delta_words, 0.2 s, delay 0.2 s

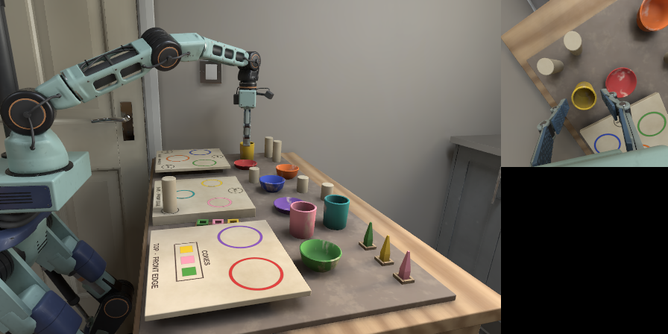R -8 270 1224, 0 100 0, -1 0 -100, 75. Base. Camera 366, 1 30 95, 100 -2 0

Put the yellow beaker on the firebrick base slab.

R right 1 down 24 cw 1 B500500500
